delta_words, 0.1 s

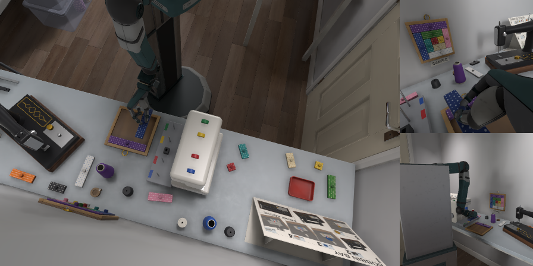R -200 1019 407, 31 65 -69, -92 0 -40, 3, tips 16 33 124, 16 58 125, 7 44 66. Base. Camera 1141, 5 94 33, 100 -5 0

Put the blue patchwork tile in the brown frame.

R right 3 down 38 tipaway 0 close 3t501509498i501491497m500500497
